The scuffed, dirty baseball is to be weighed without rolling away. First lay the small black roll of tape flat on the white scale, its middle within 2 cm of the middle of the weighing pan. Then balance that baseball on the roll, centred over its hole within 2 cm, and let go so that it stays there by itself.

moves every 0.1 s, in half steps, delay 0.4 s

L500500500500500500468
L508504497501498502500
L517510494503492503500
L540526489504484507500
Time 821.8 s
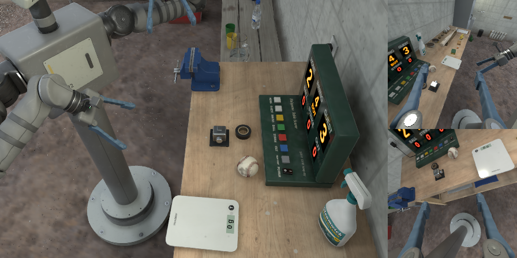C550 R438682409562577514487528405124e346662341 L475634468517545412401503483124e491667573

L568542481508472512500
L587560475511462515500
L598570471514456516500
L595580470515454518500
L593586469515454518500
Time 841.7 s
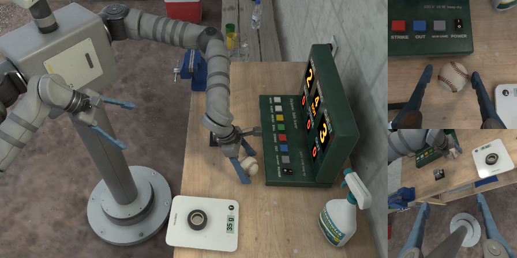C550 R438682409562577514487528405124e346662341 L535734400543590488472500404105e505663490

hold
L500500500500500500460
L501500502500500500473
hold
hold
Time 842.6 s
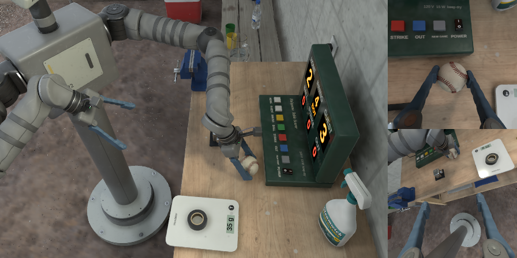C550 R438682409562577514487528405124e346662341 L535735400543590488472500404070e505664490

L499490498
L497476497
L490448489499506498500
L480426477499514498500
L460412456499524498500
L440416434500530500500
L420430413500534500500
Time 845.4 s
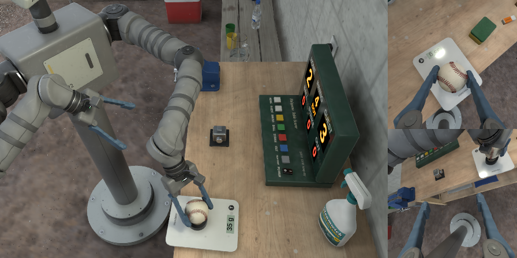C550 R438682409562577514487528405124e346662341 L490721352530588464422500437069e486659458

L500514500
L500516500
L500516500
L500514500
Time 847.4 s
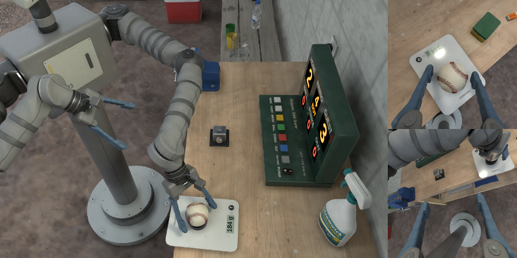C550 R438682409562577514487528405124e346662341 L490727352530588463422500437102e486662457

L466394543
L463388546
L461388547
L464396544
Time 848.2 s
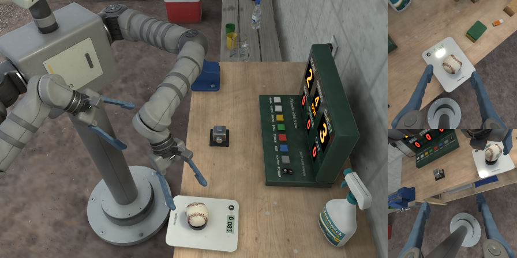C550 R438682409562577514487528405124e346662341 L482704361530588463422500437102e491649463

hold
hold
hold
hold
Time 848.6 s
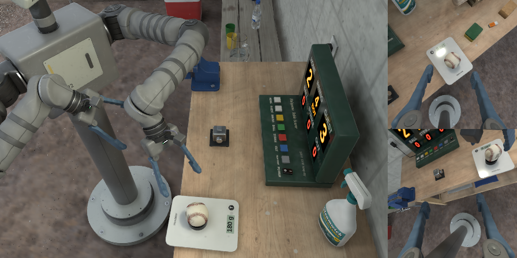C550 R438682409562577514487528405124e346662341 L479695365530588463422500437102e491641466

hold
hold
hold
hold
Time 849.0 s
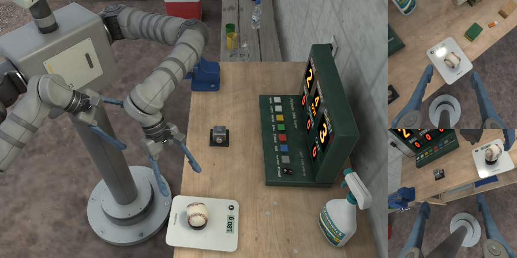C550 R438682409562577514487528405124e346662341 L479695365530588463422500437102e491641466

hold
hold
hold
hold
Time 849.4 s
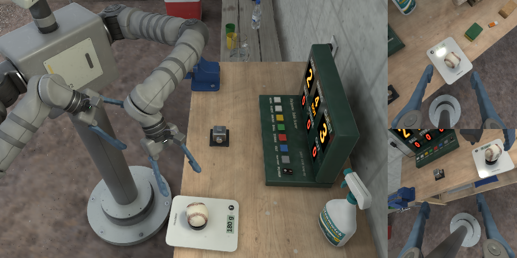C550 R438682409562577514487528405124e346662341 L479695365530588463422500437102e491641466

done
